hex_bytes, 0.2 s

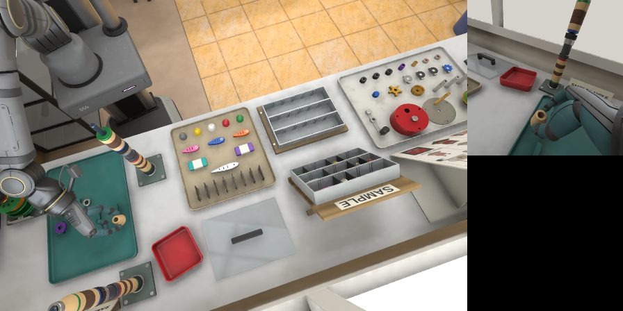R -334 613 62, 48 87 14, 29 0 -96, 11, tips 13 22 104, 13 54 105, 5 37 59. Base. Camera 1419, -5 93 35, 100 6 0

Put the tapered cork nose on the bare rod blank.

964769693884800713FFF80380E8008008008008008007F0800800800
